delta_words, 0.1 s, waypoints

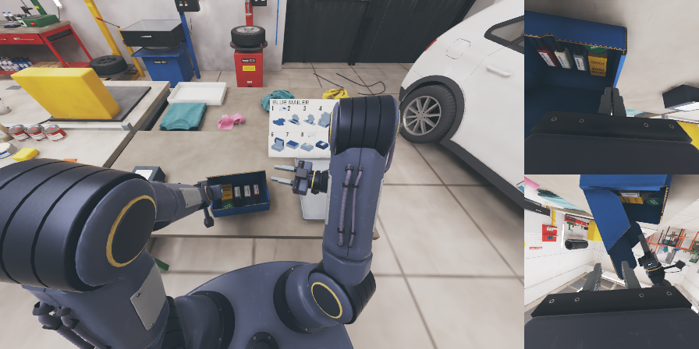R 51 494 407, -93 14 34, -29 31 -91, 36. L -198 572 376, -9 79 61, -98 3 -19, 2. Base. Camera 1588, 0 78 63, 100 0 0

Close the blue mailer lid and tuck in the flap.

R left 4 up 12 away 2 tipaway 12 ccw 17 tipleft 4 L left 1 tipnear 1 close 2 B501500500
